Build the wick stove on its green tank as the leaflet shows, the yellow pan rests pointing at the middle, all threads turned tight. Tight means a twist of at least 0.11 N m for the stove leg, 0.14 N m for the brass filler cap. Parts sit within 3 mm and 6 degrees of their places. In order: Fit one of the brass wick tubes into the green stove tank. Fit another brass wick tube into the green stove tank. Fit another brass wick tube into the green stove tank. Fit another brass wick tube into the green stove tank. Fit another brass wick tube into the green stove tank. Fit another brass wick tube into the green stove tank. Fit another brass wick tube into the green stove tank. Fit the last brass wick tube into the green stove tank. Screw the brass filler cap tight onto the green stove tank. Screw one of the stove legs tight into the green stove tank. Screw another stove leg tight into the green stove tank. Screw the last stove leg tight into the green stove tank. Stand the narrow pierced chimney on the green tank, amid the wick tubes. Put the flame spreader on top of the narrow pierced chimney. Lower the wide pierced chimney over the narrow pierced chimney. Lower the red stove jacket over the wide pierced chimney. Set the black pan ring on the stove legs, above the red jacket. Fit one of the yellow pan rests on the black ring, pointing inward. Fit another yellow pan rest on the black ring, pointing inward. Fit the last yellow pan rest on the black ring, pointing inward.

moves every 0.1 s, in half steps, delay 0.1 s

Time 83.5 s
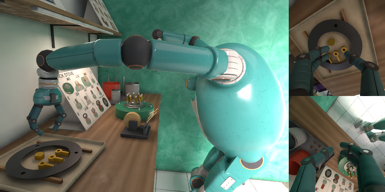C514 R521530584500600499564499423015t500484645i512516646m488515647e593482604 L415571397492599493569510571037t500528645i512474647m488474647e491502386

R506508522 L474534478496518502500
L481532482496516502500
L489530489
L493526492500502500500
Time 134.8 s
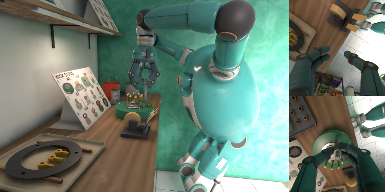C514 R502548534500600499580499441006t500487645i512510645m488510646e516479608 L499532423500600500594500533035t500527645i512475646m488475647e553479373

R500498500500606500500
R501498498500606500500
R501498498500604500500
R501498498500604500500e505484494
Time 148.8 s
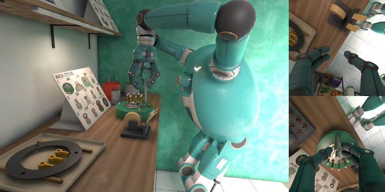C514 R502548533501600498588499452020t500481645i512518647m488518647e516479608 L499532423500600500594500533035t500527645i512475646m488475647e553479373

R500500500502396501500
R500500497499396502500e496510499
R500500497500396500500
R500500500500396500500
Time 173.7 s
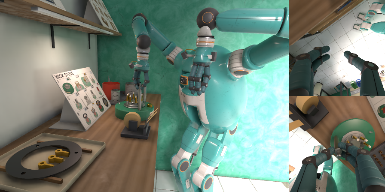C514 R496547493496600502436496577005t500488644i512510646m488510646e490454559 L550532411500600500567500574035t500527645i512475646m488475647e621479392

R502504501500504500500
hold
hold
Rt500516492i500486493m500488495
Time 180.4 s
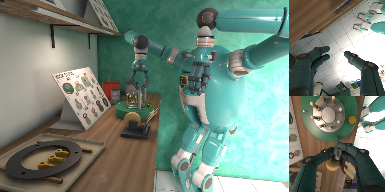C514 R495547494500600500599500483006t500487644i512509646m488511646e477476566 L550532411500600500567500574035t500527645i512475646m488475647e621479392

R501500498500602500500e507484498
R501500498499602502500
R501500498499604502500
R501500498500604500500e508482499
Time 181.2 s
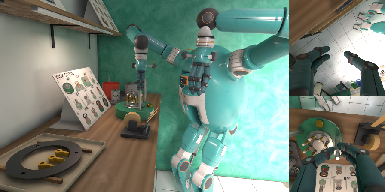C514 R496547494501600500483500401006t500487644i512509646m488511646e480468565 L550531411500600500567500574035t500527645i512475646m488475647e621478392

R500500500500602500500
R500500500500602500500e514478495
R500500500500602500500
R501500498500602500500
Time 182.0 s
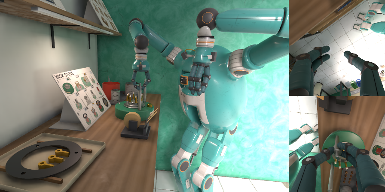C514 R496547493500600499400501507006t500487644i512509646m488511646e485460563 L550532411500600500567500574035t500527645i512475646m488475647e621479392

R500500500500602500500
R502500501500596500500
R502500501500560500500
Re508490496
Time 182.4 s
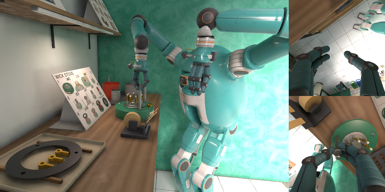C514 R495547493500600499432501574006t500487644i512509646m488511646e489456561 L550532411500600500567500574035t500527645i512475646m488475647e621479392

hold
R502500501500500500500
hold
hold
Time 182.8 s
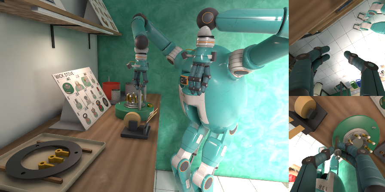C514 R495547493500600499440501580006t500487644i512509646m488511646e490454560 L549532411500600500567500574035t500527645i512475646m488475647e621479392

Rt500516492i500489495m500486494
Rt500506498i500496499m500495499
Rt500499500i500501500m500501500
Rt500498500i500502500m500502500
Rt500497500i500503500m500503500
Rt500497500i500504500m500503500
Rm500503500
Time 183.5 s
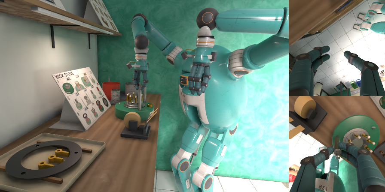C514 R495547493500600499440501580012t500484645i512512646m488514647e490454561 L549532411500600500567500574035t500527645i512475646m488475647e621479392

Rt500500499
Rt500501500
Rt500501500
R500500500500492500500
R500500500500456500500
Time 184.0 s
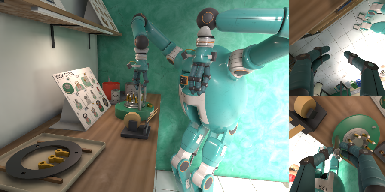C514 R495547493500600499439501579015t500483645i512515646m488517647e490454561 L550532411500600500567500574035t500527645i512475646m488475647e621479392

R500500500500418500500
R500500500500402500500e483522509
R500500500500398500500t500499500i500502500m500501500
R502500501500398500500i500503500
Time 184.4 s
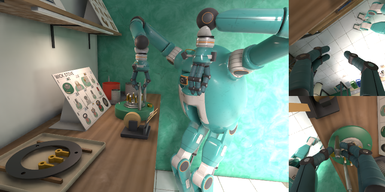C514 R496547493500600499402500521015t500483645i512515646m488517647e486460563 L550532411500600500567500574035t500527645i512475646m488475647e621479392

R499500502500398500500t500498500e485520509
R499500502500398500500t500498501i500502500m500501500
R499500502500398500500
R499500502500398500500i500501500e488520506
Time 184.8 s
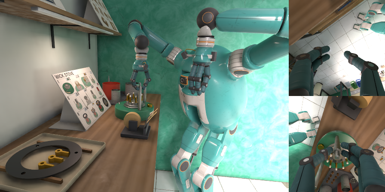C514 R496547494500600499411500454019t500481645i512517646m488518647e483463564 L550532411500600500567500574035t500527645i512475646m488475647e621479392

R499500502500398500500
R500500500500398500500
R500500500500398500500e492516501
R497500500500398500500
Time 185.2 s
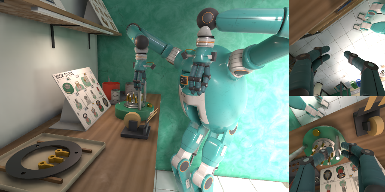C514 R496547494500600499469499405020t500481646i512518646m488518647e480468565 L550532411500600500567500574035t500527645i512475646m488475647e621479392

R498500499500398500500
R498502499502398501500e491518498
R498500499502398501500
R500500500501398498500e494512501
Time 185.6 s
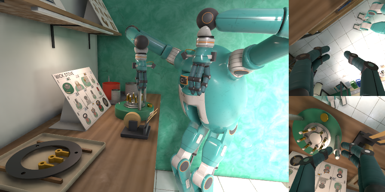C514 R495547494500600499545499411020t500481646i512518646m488518647e478472566 L549532411500600500567500574035t500527645i512475646m488475647e621479392

R500500500501398498500
R498500499500398500500
R498502499500398500500e493516499
R498500499500398500500
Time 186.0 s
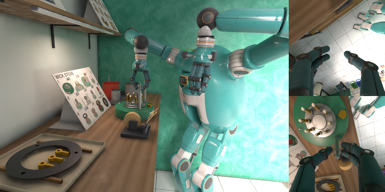C514 R495547493501600499597499477020t500481646i512518646m488518647e476476566 L550532411500600500567500574035t500527645i512475646m488475647e621479392

R501500498500396500500
R501502498500398500500e494514498
R500500500500398500500
R500498500500398500500
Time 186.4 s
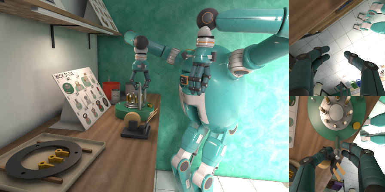C514 R495548493501600499585500552020t500481646i512518646m488518647e475480566 L550532411500600500567500574035t500527645i512475646m488475647e621479392

R501498498500398500500e496512499
R501502498502398501500
R501500498500404500500
R500500500500440500500e498506499
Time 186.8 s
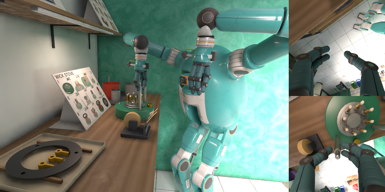C514 R495547493501600499526501597020t500481646i512518646m488518647e474483566 L550532411500600500567500574035t500527645i512475646m488475647e621479392

R499500502500480500500
hold
hold
Rt500505500i500497500m500496500
Ri500496500m500495500
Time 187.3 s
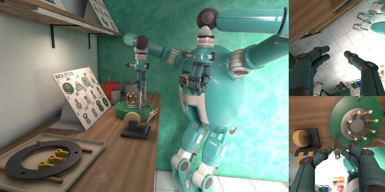C514 R495547493501600499517501599020t500481646i512518646m488518647e474483566 L550532411500600500567500574035t500527645i512475646m488475647e621479392

Rt500505500i500496500m500495500
Rt500505500i500496500m500495500
Rt500500499i500496500m500495500
Rt500500499i500496500m500499499
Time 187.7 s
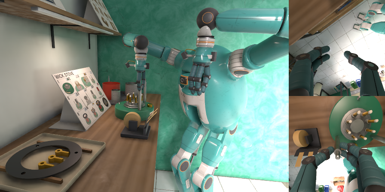C514 R495547493500600499517501599012t500485646i512514646m488514647e474483566 L550532411500600500567500574035t500527645i512475646m488475647e621479392

Ri500495500m500500499
Rt500502499i500500499m500498499
Rt500511496i500495497m500491497
Rt500518492i500490495m500485495
R500500500500506500500t500518492i500488495
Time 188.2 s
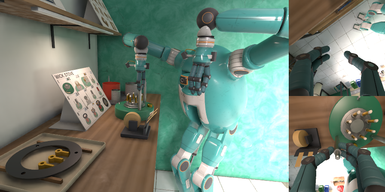C514 R495547493501600499517501599008t500486645i512511646m488512646e474483566 L550532411500600500567500574035t500527645i512475646m488475647e621479392

R500500500500542500500
R500498500500582500500m500486494e504486501
R500498500500598500500t500517492
R500500500499602502500t500518491i500488495m500485493
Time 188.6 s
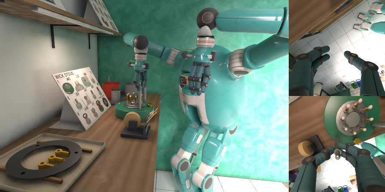C514 R495548493501600499563500578006t500487645i512510645m488511646e474481566 L549532411500600500567500574035t500527645i512475646m488475647e621479392

R499500502499602502500t500520490i500486494m500483492e506482502
R502498501500602500500t500522488i500485493m500482491
R502498501500602500500
R500500500500602500500m500482492e506486502
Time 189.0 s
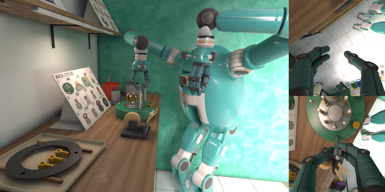C514 R495548493500600500599500511006t500487645i512510645m488510646e475478566 L549532411500600500567500574035t500527645i512475646m488475647e621479392

R502498501500602500500
R502498501500602500500e510480497
R502498501500602500500
R503498500499602502500
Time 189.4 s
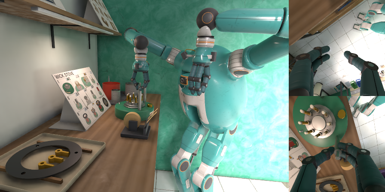C514 R495548494501600500578499438006t500487645i512510645m488510646e477474566 L550532411500600500567500574035t500527645i512475646m488475647e621479392

R501498498499602502500e507482501
R501498498500602500500
R501500498500602500500e511478496
R501500498500604500500
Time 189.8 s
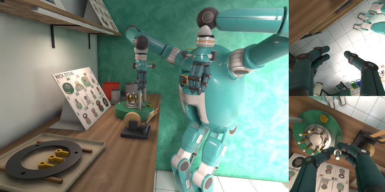C514 R495548494500600500522499402006t500487645i512509645m488510646e478472566 L549532411500600500567500574035t500527645i512475646m488475647e622478392

R501498498500602500500
R501498498500602500500e511480496
R501500498500602500500
R501498498500602500500e512478497
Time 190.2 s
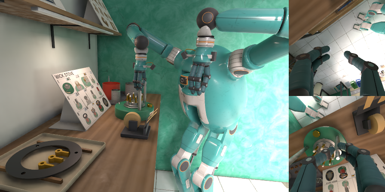C514 R496548494500600500439500421006t500487645i512509645m488510646e481467565 L550532411500600500567500574035t500527645i512475646m488475647e621479392

R501498498500602500500
R501500498500602500500
R501498498500602500500e515476494
R501498498500604500500
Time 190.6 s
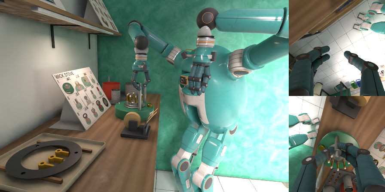C514 R496548493501600499403500477006t500487645i512510645m488510646e483464564 L550532411500600500567500574035t500527645i512475646m488475647e621479392

R500500500500602500500
R500498500500602500500e519476492
R500498500500602500500
R500498500500594500500
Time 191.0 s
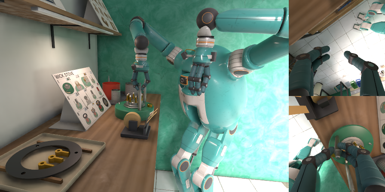C514 R495548493500600499415501553006t500487645i512510645m488511646e486458562 L549532411500600500567500574035t500527645i512475646m488475647e621479392

R502498501500558500500
R502498501500520500500t500520490i500487494m500483492
Rt500516492i500490496m500486494
Rt500519491i500488495m500484493
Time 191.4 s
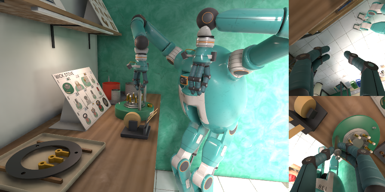C514 R495548493500600499439501579006t500487645i512510645m488511646e489456561 L549532411500600500567500574035t500527645i512475646m488475647e621479392

Rt500513494i500492497m500489495
Rt500504499i500497499m500496499
Rt500499500i500501500m500501500
Rt500498500i500502500m500502500
Rt500497499i500503499m500503499
Rt500497500i500504500m500504500
Rt500497500
Rt500499500i500502500m500502500
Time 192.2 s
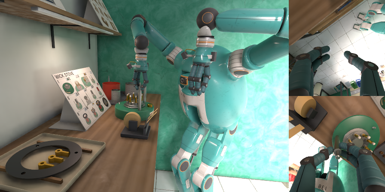C514 R496548493500600499439501579015t500483645i512514646m488515646e489456561 L550532411500600500567500574035t500527645i512475646m488475647e621479392

R500500500500494500500e502496497
R500500500500458500500i500501500m500502500e496506499
R500502500500418500500t500499500i500502500
R499502502500402500500i500502501m500502500
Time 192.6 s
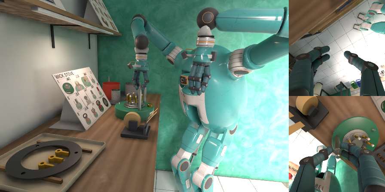C514 R496548493500600499423501563017t500482645i512516646m488517646e487458562 L550532411500600500567500574035t500527645i512475646m488475647e621479392

R499498502500398500500i500502501e485520509
R500500500500396500500i500502501m500501500
R500500500500398500500
R499500502500398500500e487520507
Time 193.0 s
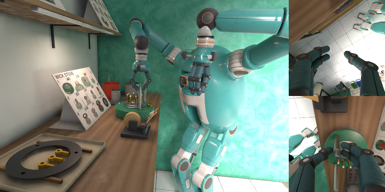C514 R496548493500600499400500490020t500481645i512518646m488518646e483463564 L550532411500600500567500574035t500527645i512475646m488475647e621479392

R499500502500398500500
R500500500500398500500
R500502500500398500500e489518504
R499500502500398500500
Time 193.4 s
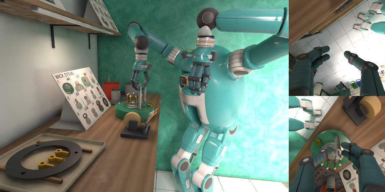C514 R496548494500600499436500423020t500481645i512518647m488518646e481467565 L550532411500600500567500574035t500527645i512475646m488475647e621479392

R499500502500398500500
R499500502501398498500e490518503
R498500499500398500500
R498500499500398500500e494514498
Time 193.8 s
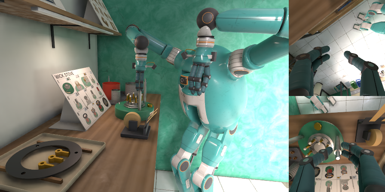C514 R495548494501600499499499400020t500481645i512518647m488518646e479470566 L550532411500600500567500574035t500527645i512475646m488475647e621479392

R498502499502398501500
R498500499500398500500
R500500500500396500500e493514502
R500500500500398500500
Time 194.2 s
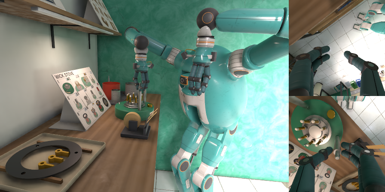C514 R495548494500600499569499428020t500481645i512518647m488518646e477474566 L550532411500600500567500574035t500527645i512475646m488475647e621479392

R500500497500398500500
R498502499501398498500e494516498
R498500499502398501500
R501498498500398500500
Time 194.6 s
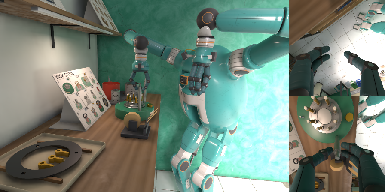C514 R495548493501600499600499498020t500481645i512518647m488518646e476478566 L550532411500600500567500574035t500527645i512475646m488475647e621479392

R501500498500396500500e496512499
R500500500500396500500
R503500500500398500500
R501502498500398500500e496512499
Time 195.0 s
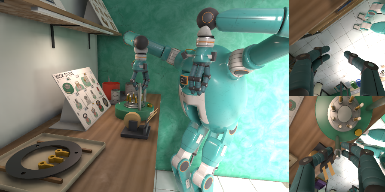C514 R495548493501600499565500576020t500481645i512518647m488518646e474482566 L550532411500600500567500574035t500527645i512475646m488475647e621478392

R500500500500406500500
R500498500500442500500
R500500500
hold
